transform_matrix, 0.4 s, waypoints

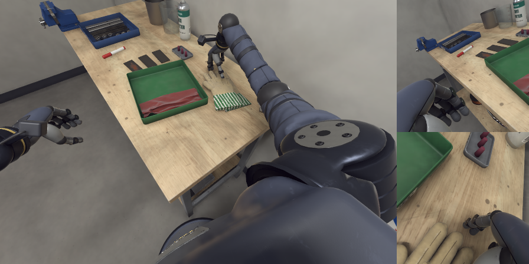R 600 -523 35, -29 1 -96, 93 -23 -28, 96, tips 15 -13 123, 23 108 123, 6 107 125, -10 40 66, -21 39 60. L 510 61 158, 14 -36 -92, -94 25 -24, 36, tips 15 -21 124, 21 -73 126, 4 -73 125, -13 -73 122, -28 -75 109. Camera 108 -43 527, 45 -34 -82, -61 -80 0
right matrix: 0.223 0.932 -0.286 0.600 0.973 -0.228 0.014 -0.523 -0.052 -0.282 -0.958 0.035; gripper: 0.096; thumb: 0.015 -0.013 0.123; index: 0.023 0.108 0.123; middle: 0.006 0.107 0.125; ring: -0.010 0.040 0.066; little: -0.021 0.039 0.060
left matrix: -0.321 -0.936 0.141 0.510 -0.899 0.255 -0.356 0.061 0.298 -0.241 -0.924 0.158; gripper: 0.036; thumb: 0.015 -0.021 0.124; index: 0.021 -0.073 0.126; middle: 0.004 -0.073 0.125; ring: -0.013 -0.073 0.122; little: -0.028 -0.075 0.109

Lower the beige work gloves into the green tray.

right matrix: 0.159 0.944 -0.288 0.552 0.986 -0.166 -0.001 -0.535 -0.049 -0.284 -0.958 0.032; index: 0.024 0.104 0.124; ring: -0.010 0.040 0.065
left matrix: -0.321 -0.936 0.141 0.510 -0.899 0.255 -0.356 0.061 0.297 -0.241 -0.924 0.158
